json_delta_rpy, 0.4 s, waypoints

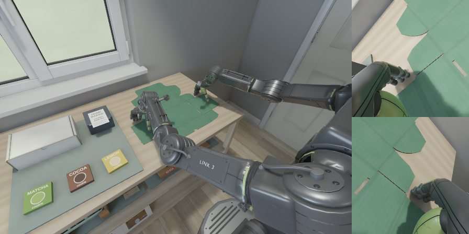R 690 -209 801, -13 -12 -98, 99 -1 -13, 96, tips 15 -12 123, 21 106 124, 4 106 125, -13 107 122, -28 104 102. L 691 213 804, -12 12 -99, -99 -1 12, 96, tips 15 12 123, 21 -106 124, 4 -106 125, -13 -107 122, -28 -104 102. Base. Camera 104 454 1425, 58 -45 -68, -60 -80 2

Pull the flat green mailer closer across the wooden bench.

{"right": {"position": {"x": -50.0, "y": -0.1, "z": -10.0}, "rotation": {"roll": 0.2, "pitch": -0.3, "yaw": -0.3}, "middle": {"middle_x": 0.1, "middle_y": 0.0, "middle_z": 0.1}}, "left": {"position": {"x": -50.0, "y": -0.1, "z": 0.0}, "rotation": {"roll": -0.6, "pitch": -0.4, "yaw": 0.0}}, "base": {"forward": -0.1, "left": 0.5, "turn_left": 0.0}}
